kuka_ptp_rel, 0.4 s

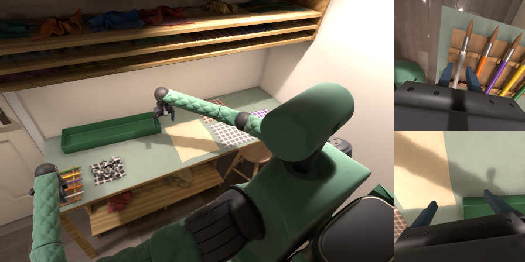R joints 63 13 -59 75 57 -104 50, 904 23 151, 0 0 -100, 0 100 0, 110. L joints 25 56 -20 84 58 -95 -89, 743 666 28, 0 0 -100, 100 -9 0, 32. Torso joints 701. Base. Camera -77 426 1045, 61 -41 -68, -52 -85 4

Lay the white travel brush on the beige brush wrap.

L: PTP_REL {A1 0.08, A2 -0.07, A3 -0.05, A4 -0.12, A5 0.01, A6 -0.05, A7 -0.05}
L: GRIP(7.6)
